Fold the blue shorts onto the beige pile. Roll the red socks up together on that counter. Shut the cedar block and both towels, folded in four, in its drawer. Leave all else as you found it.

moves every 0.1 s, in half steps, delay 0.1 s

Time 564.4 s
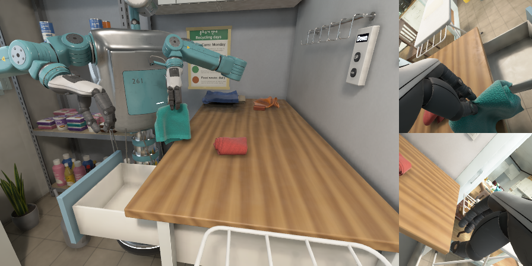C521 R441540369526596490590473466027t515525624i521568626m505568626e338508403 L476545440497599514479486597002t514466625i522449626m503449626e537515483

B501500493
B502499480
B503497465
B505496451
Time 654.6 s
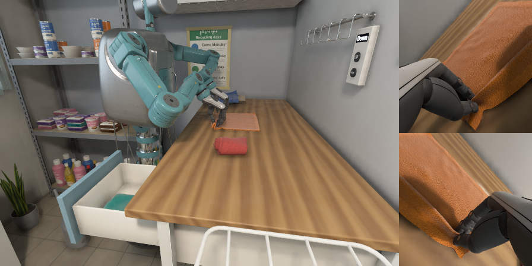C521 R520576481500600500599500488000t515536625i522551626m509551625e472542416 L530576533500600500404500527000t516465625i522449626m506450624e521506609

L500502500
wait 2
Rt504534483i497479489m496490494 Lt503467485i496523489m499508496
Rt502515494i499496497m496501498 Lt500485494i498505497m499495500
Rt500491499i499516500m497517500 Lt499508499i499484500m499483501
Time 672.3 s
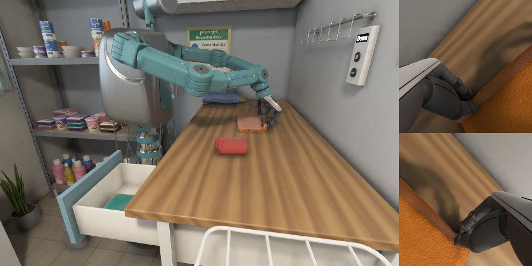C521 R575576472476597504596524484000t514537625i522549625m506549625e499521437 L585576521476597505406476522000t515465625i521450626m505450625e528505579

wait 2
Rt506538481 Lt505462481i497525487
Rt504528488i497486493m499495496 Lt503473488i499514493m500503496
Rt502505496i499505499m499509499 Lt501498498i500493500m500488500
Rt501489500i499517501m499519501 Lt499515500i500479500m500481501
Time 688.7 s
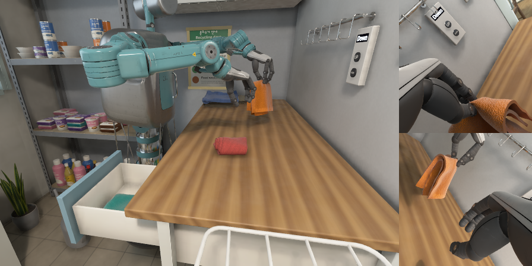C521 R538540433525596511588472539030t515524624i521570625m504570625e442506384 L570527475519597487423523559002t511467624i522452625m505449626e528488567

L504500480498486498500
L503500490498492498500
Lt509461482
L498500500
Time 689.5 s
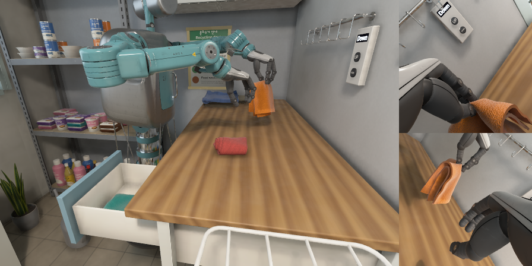C521 R538540433525596511588472539030t515524624i521570625m504570625e442506384 L571527472521597487418525552002t511467624i522452625m505449626e528488563

hold
hold
hold
hold
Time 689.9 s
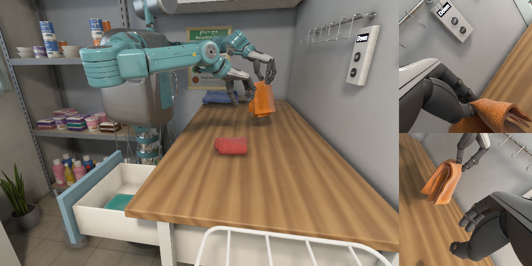C521 R538540433525596511588472539030t515524624i521570625m504570625e442506384 L571527472521597487418525552002t511467624i522452625m505449626e528488563

hold
hold
hold
hold
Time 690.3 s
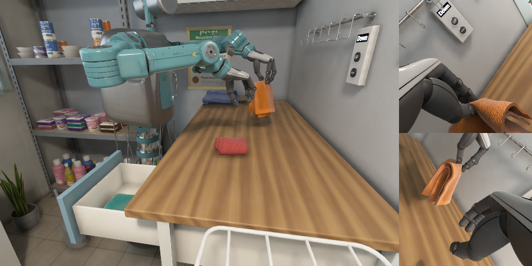C521 R538540433525596511588472539030t515524624i521570625m504570625e442506384 L571527472521597487418525552002t511467624i522452625m505449626e528488563

hold
hold
hold
hold
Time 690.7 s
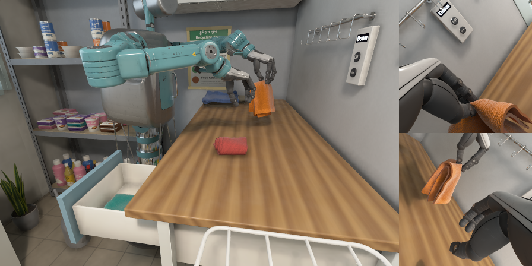C521 R538540433525596511588472539030t515524624i521570625m504570625e442506384 L571527472521597487418525552002t511467624i522452625m505449626e528488563

hold
hold
hold
hold
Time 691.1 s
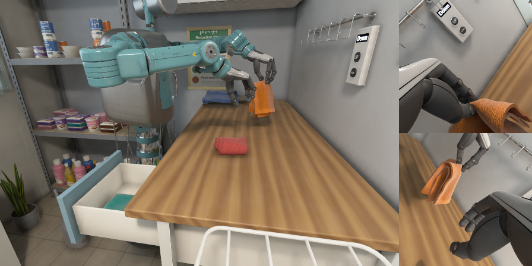C521 R538540433525596511588472539030t515524624i521570625m504570625e442506384 L571527472521597487418525552002t511467624i522452625m505449626e528488563

hold
hold
hold
L490502503502498502500
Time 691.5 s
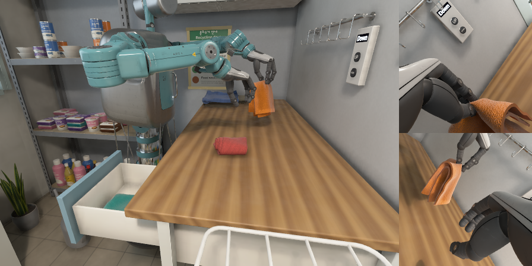C521 R538540433525596511588472539030t515524624i521570625m504570625e442506384 L571527472521597487418525552002t511467624i522452625m505449626e528488563

L475504505502496502500
L459506509500494502500
L446508512502492504500
L442508514502490504500e500490504
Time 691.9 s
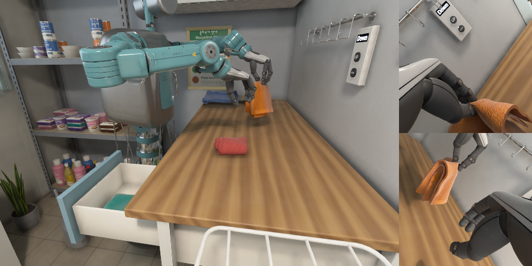C521 R538540433525596511588472539030t515524624i521570625m504570625e442506384 L564528473520597488416523549002t510467624i522452625m505449626e528488565

L442508514502492504500
L442508514502492504500
L442508514504492504500
L442508514504492504500
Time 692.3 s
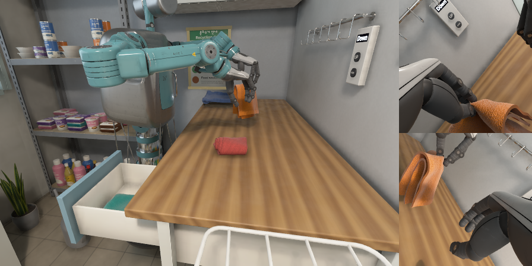C521 R538540433525596511588472539030t515524624i521570625m504570625e442506384 L552530476518598490413521544002t510467624i522452625m505449626e528487565

L442508514502492504500
L442508514502492504500
L442508514502492504500e496494483
L442510514504490504500e496490483
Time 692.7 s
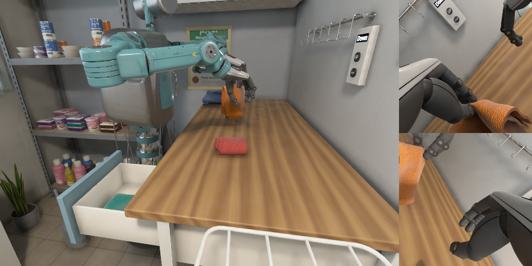C521 R538540434525596511588472539030t515524624i521570625m504570625e442506384 L539532479516598492410518539002t510467624i522452625m505449626e528487563

L442508514504492504500
L440508513502492504500
L444508514502492504500
L454506511502494502500
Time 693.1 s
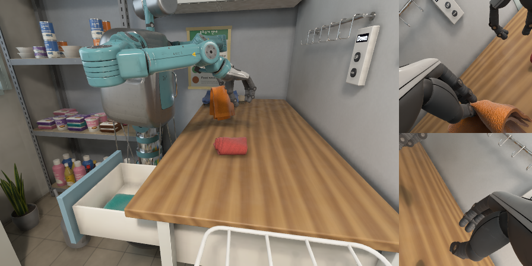C521 R538540433525596511588472539030t515524624i521570625m504570625e442506384 L527534482514599494407515534002t510468624i522453625m505449626e527487559

L467506506502494502500
L481504504
hold
hold
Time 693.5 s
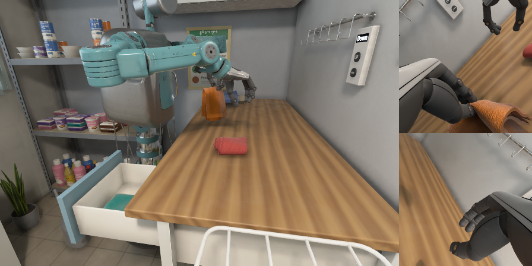C521 R538540433525596511588472539030t515524624i521570625m504570625e442506384 L521535483513599496406513531002t509468624i522453625m505448626e526488557

hold
hold
B500500499
B500499495
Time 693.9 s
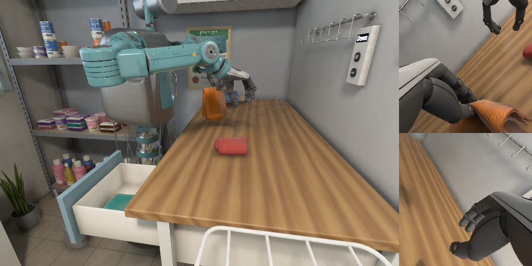C521 R538540433525596511588472539030t515524624i521570625m504570625e441506384 L521535483513599496406513531002t509468624i522453625m505448626e526488557

B501499486
B502498476
B502497467
B502496459
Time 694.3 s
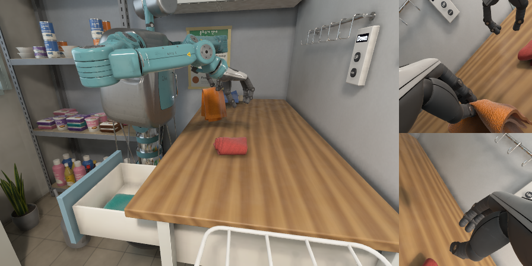C521 R534540427526596509590473534030t515524624i521570625m504570625e432506382 L519535477512599495408513536002t510468624i522453625m505449626e529488549

B502495452
B503495445
B503494438
B503493432
